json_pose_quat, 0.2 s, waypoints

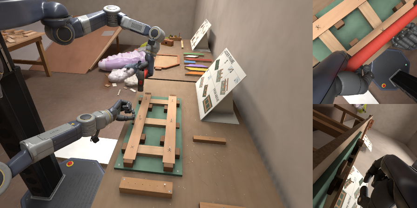R 457 47 77, 92 33 -24, -32 94 5, 0, tips 18 35 107, 19 58 108, 7 43 70, -10 42 61, -22 41 55. L 421 224 174, -80 -21 -56, -60 28 75, 0, tips 35 -65 102, 20 -42 64, 6 -40 64, -10 -37 60, -22 -34 57. Base. Camera 604 -616 573, -7 83 -55, 99 10 3
{"right": {"position": [0.457, 0.047, 0.077], "rotation": [0.606, -0.116, 0.778, 0.119], "gripper": 0.000, "thumb": [0.018, 0.035, 0.107], "index": [0.019, 0.058, 0.108], "middle": [0.007, 0.043, 0.070], "ring": [-0.010, 0.042, 0.061], "little": [-0.022, 0.041, 0.055]}, "left": {"position": [0.421, 0.224, 0.174], "rotation": [0.424, 0.565, -0.679, -0.200], "gripper": 0.000, "thumb": [0.035, -0.065, 0.102], "index": [0.020, -0.042, 0.064], "middle": [0.006, -0.040, 0.064], "ring": [-0.010, -0.037, 0.060], "little": [-0.022, -0.034, 0.057]}, "base": [0.000, 0.000, 0.000]}

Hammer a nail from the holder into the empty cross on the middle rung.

{"right": {"position": [0.456, 0.039, 0.096], "rotation": [0.584, -0.110, 0.799, 0.090], "gripper": 0.001, "middle": [0.007, 0.044, 0.073], "ring": [-0.010, 0.042, 0.062], "little": [-0.022, 0.041, 0.057]}, "left": {"position": [0.422, 0.224, 0.175], "rotation": [0.426, 0.562, -0.682, -0.192], "thumb": [0.034, -0.066, 0.101], "index": [0.020, -0.043, 0.060], "middle": [0.005, -0.041, 0.061], "ring": [-0.011, -0.044, 0.053], "little": [-0.022, -0.041, 0.047]}}
